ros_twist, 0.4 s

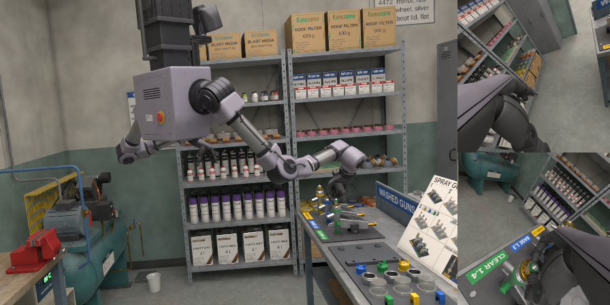R 534 -345 139, -1 -3 -100, 37 93 -3, 6, tips 15 31 108, 22 61 109, 5 43 70, -11 40 62, -27 38 56. L 401 362 283, 0 0 -100, -100 0 0, 96, tips 15 12 123, 26 -105 124, 5 -106 125, -16 -106 122, -40 -102 103. Base. Camera -763 -1224 583, 63 76 -13, 76 -65 -8

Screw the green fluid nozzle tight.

right_twist: {linear: {x: -0.004, y: -0.006, z: 0.001}, angular: {x: 0.00, y: -0.01, z: -2.07}}
right_gripper: {position: 0.000}
right_thumb: {thumb_x: 0.000, thumb_y: 0.000, thumb_z: 0.000}
right_index: {index_x: 0.000, index_y: -0.003, index_z: 0.000}
right_middle: {middle_x: 0.000, middle_y: 0.000, middle_z: -0.008}
right_ring: {ring_x: 0.000, ring_y: 0.000, ring_z: -0.006}
right_little: {little_x: 0.000, little_y: 0.001, little_z: -0.007}
left_twist: {linear: {x: 0.000, y: 0.000, z: 0.000}, angular: {x: 0.00, y: 0.00, z: 0.00}}
left_gripper: {position: 0.096}
left_thumb: {thumb_x: 0.000, thumb_y: 0.000, thumb_z: 0.000}
left_index: {index_x: 0.000, index_y: 0.000, index_z: 0.000}
left_middle: {middle_x: 0.000, middle_y: 0.000, middle_z: 0.000}
left_ring: {ring_x: 0.000, ring_y: 0.000, ring_z: 0.000}
left_little: {little_x: 0.000, little_y: 0.000, little_z: 0.000}
cmd_vel: {linear: {x: 0.000, y: 0.000}, angular: {z: 0.000}}
